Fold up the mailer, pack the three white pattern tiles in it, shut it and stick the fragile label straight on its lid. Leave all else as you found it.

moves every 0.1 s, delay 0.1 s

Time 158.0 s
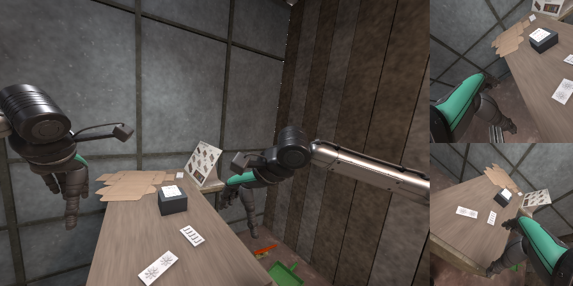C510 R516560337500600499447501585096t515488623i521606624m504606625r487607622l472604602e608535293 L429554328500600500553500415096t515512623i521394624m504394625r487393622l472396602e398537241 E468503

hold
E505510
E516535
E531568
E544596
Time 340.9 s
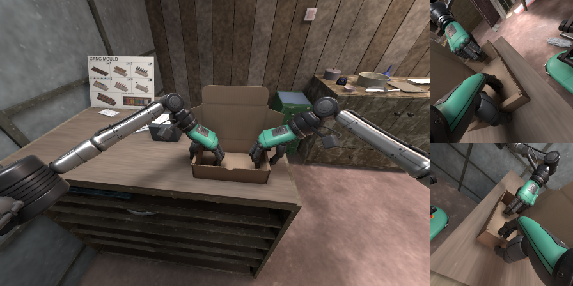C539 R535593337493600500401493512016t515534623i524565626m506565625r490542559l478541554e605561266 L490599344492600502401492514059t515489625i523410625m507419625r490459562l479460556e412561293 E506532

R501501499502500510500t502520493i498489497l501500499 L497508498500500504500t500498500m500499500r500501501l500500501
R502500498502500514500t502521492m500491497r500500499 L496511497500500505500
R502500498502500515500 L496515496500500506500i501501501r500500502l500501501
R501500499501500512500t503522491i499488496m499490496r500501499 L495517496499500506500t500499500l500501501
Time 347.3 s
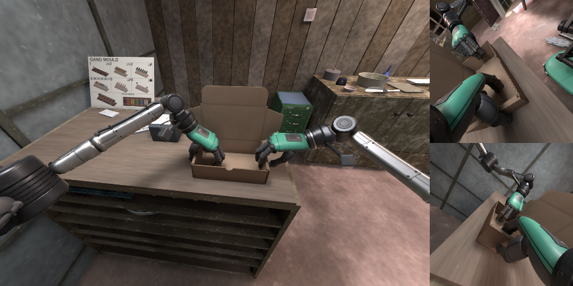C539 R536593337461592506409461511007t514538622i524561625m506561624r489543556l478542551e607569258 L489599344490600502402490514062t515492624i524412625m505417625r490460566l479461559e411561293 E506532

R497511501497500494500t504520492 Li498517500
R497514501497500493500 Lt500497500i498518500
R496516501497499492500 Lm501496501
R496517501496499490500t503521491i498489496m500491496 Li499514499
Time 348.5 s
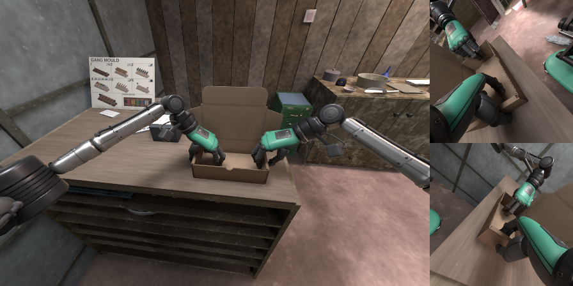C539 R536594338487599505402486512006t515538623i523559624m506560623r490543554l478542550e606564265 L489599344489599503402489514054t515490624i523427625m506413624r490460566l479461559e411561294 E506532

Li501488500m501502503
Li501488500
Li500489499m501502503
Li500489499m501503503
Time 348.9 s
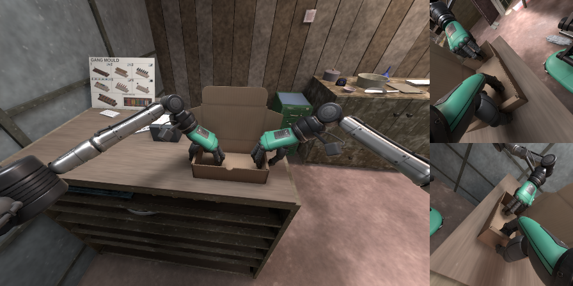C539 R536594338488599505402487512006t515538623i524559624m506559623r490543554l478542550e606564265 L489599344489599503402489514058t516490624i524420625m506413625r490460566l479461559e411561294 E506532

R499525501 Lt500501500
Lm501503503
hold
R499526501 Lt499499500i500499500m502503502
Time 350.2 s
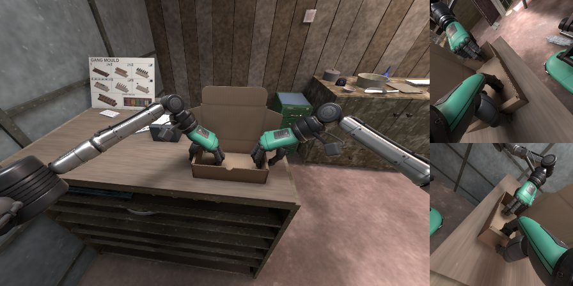C539 R535594338488599505402487512007t515537623i523559624m506560623r490543554l478542550e606564265 L489599344490599503401490514063t515491624i524412625m506415626r490460566l479461559e411561294 E506532

Rt503517494r500500502 Lt500498500i500508500m501503501
Ri499492498m500494498
Rt502516494 Li499507500
Li499507501
Rt502513496i499494498m499496499 Lm502503501
Rt502511497i499495498 Lt500497501i500507500
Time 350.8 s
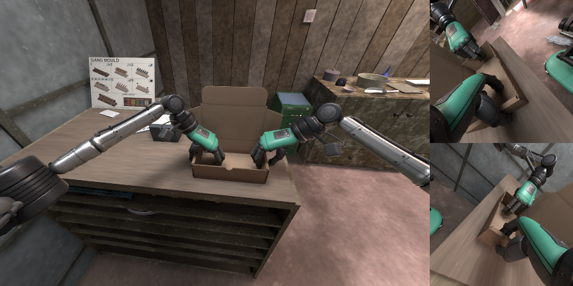C539 R535594338488599505401488512007t515537623i524559625m507560623r490543554l478542550e606564265 L489599344490599503401489514061t515491624i524415625m506416626r490460566l479461559e411561294 E506532

R500526501t502509498i499496499m500497500
R500526501t501509497i499497499m500498499
Rt501509498 Lt501498500i500508500m500501500
Rt501508498m500499500 Lt501498500
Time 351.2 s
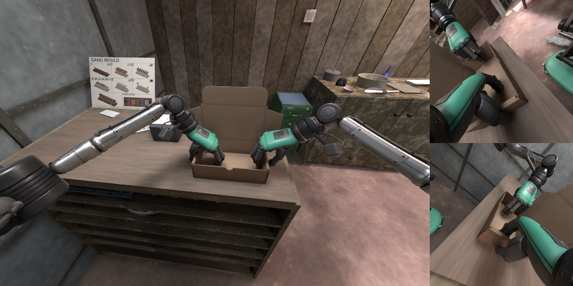C539 R535594338488599506401488512008t515535624i523559625m506559624r490543554l478542550e606564265 L489599344490599503402489514059t514491625i524416625m508417625r490460566l479461559e412561294 E506532

Ri500498500 Lm500500501
Rt501508498m500499500 Lm499500501
hold
Rt502515495i499495498m500496498r500500503l501499501 Lm499499501
R501525501494500498500t503524490i498490496m500492496
R500525501494500497500t504527488i498489495m499490495 Lt501498499
R500525501494500497500t504527488i498488495
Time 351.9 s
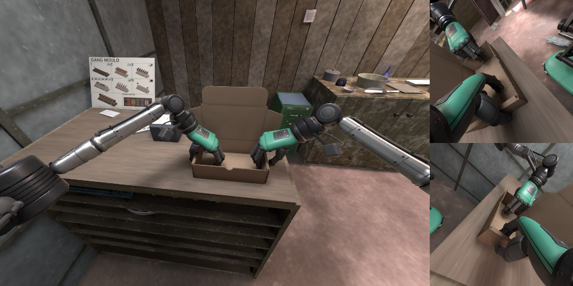C539 R535594338489599506401489511008t515536624i523558625m506559624r490543553l478541551e606564266 L489599344490599502402489514059t515490625i523416625m507417625r490460566l479461559e412561294 E506532

R500525501494500496500m499490496 Lm499498501
R499525501494500494500l500501500 Lt501499500i501507501
R499525501493500493500r500500502
R499525501493500493500 Lm499497501
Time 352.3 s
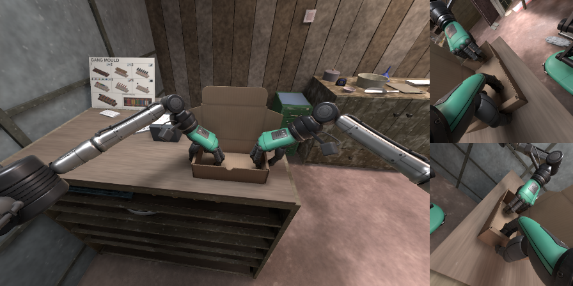C539 R535595338494600506401494512007t515536623i522558624m506558623r490543553l478541551e605563267 L489599344490599502402489514059t515491624i523416625m507417625r490460566l479461559e412561294 E506532

R499524501494500493500e495499506 Lm499497500
R499524501495500493500 Lm499497500
R499523501495500495500 Lm499497500
R500523501 Li501507500
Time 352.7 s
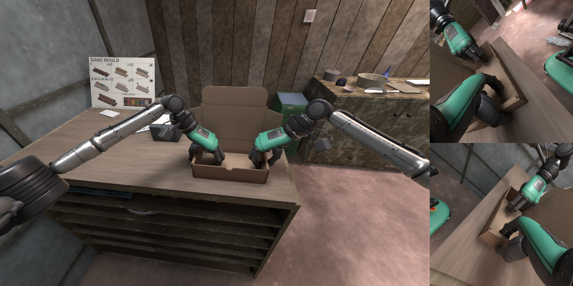C539 R535595338503600503401502512007t514535623i522557624m506557622r490543554l478542551e604561269 L489599344490599502402489514060t516491624i524416626m506416625r490460566l479461559e412561294 E506532

Lm500498500
Lt500499501
hold
R501520501t502515496i500495499m500496499r500500501 Lm501498501
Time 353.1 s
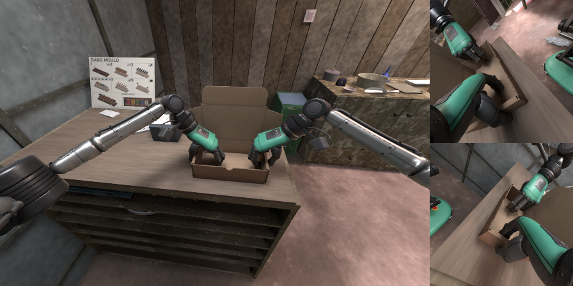C539 R535595338504600502401504512007t514535624i522556623m506557622r490543554l478542551e603560270 L489599344490599502402489514060t516491624i524416625m506415625r490460566l479461559e412561294 E506532

R500516501t500501500i500499500m500499500
R500511501t500499500i500501500m500501500 Lt499498500
R501505501t500500499i500502500m500502500r500500501 Li500507501
R501499502497500498500t501500499i500502500m500502500
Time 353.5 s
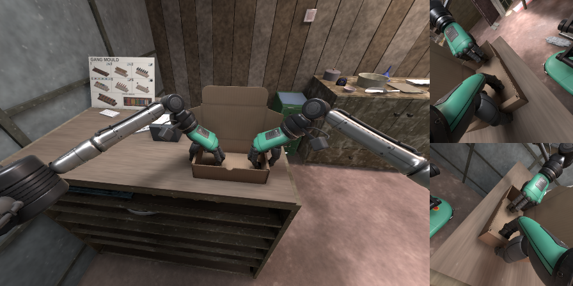C539 R535595337505600501401505512010t514531624i522557624m506557622r490543553l478542551e603560270 L489599344490599502402490514060t516491625i525416625m506415625r490460566l479461559e412561294 E506532

R500496502498501496500
R499494502499501496500t501500501i501500502m501501503r500497512l501497509
R498495502499500496500t501499501
R499497502499500497500i501498501m500499502 Lt499499499i499507500
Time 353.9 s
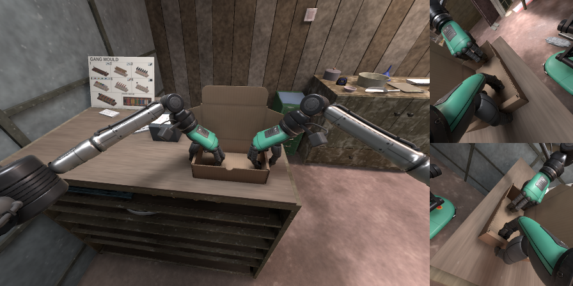C539 R535594337509600500401509512013t514531624i523559625m506560623r490542557l478541553e602559271 L489599344490599502402490514060t515491625i525416626m507415625r490460566l479461559e411561293 E506532

R499500503499500498500t500499500i500494500m500496500 Lm500499501
Rt500499500i500494500m500495500
R500502502i500499499m500495500 Li498507501
R502502502500500501500t500506499i499495498m500498499 Lm500498501
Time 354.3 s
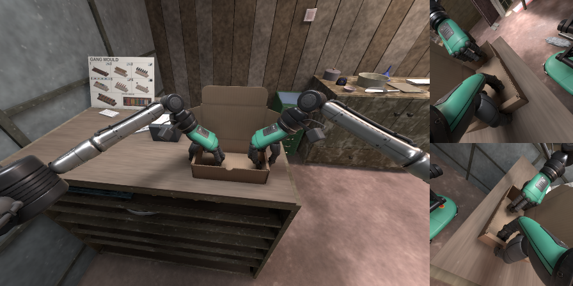C539 R534592337512599499401512512011t515530624i524556626m506557625r490540566l478539560e601558272 L489599344490599502402490514060t515491624i525416625m506416625r490460566l479461559e411561293 E506532

R503502502500500504500t502517495i498490496m499494496r500500498l501500498
R503502502501500509500t503527490i497485494m499489493r500500497l501500497
R504501502501500514500t503528488i496483493m499486492
R504500502502500518500m499487493r500500497l501500497 Lt499498501i498506500
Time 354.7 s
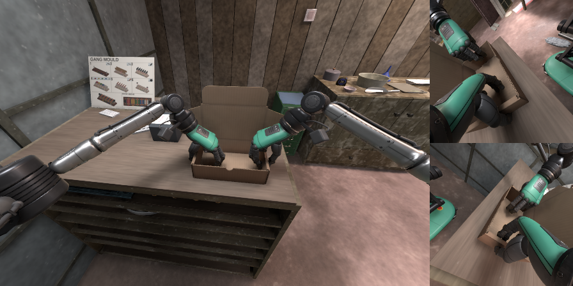C539 R535592337506600499401506512006t515534624i524555625m506555625r490540564l479539558e602559270 L489599344490599502402490514060t515491624i524416626m506416625r490460566l479461559e412561293 E506532

R504500502502500519500i497484493m499488494r500500497
R504500502502500517500t503524490l500500498
R503500502502500515500m500487493r500500497l500500498 Lt500498500i498506500
R502500502501500511500
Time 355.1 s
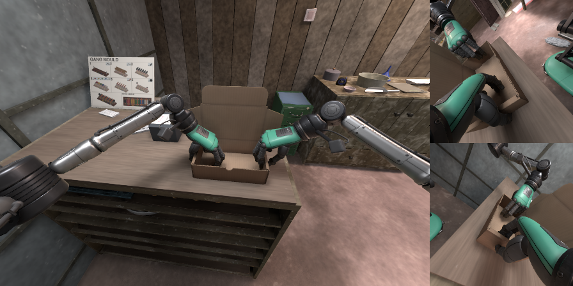C539 R535592337481598502403481512003t515536623i527554626m506555625r490540560l479539555e606564264 L489599343490599502402490514060t514491625i524416626m506416625r490460566l479461559e411561293 E506532

Rr500501497l500501498
R500500501500500502500 Li498506500
Ri491483492l500501498 Lt501498500
Rr499501499
